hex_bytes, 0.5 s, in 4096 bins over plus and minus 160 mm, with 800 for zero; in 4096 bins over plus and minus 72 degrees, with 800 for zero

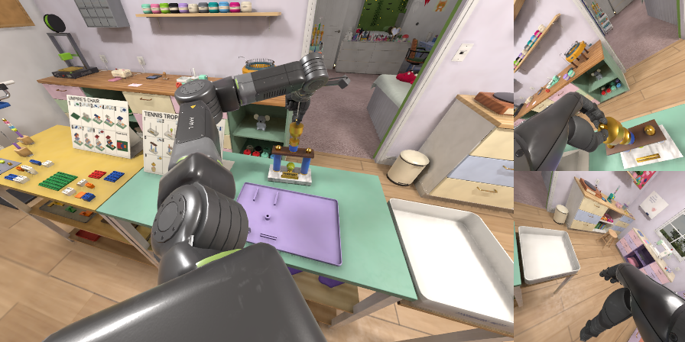R 504 231 -87, 0 100 0, 91 0 41, 96, tips 15 -12 123, 21 106 124, 4 106 125, -13 107 122, -28 104 102. L 152 318 634, -4 100 6, 0 6 -100, 6, tips 15 -33 124, 23 -54 125, 7 -54 125, -10 -43 56, -22 -42 51. Base. Head 66 42. Camera 612, -1 68 73, 100 1 0

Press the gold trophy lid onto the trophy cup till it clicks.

80480A8038008008000008008008008008008008008008008008008008008008008037F97D8800800800FFF7F68268148037EA8058007F480A800800800800800800800800800800800
